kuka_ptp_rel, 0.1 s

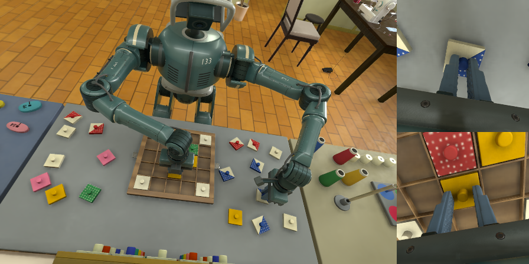R joints 93 11 -92 80 -87 89 -111, 483 6 34, 0 0 -100, 0 100 0, 28. L joints 112 50 -124 79 -73 76 -77, 530 359 26, 1 0 -100, -99 17 -1, 13. Torso joints 254. Base. Camera 766 7 704, -58 9 -81, -7 98 16

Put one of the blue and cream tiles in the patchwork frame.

R: PTP_REL {A1 0.66, A2 0.67, A3 0.44, A4 0.28, A5 0.53, A6 0.69, A7 0.15}
L: PTP_REL {A1 0.94, A2 -0.09, A3 0.34, A4 0.68, A5 0.17, A6 0.99, A7 1.02}
L: GRIP(0.1)
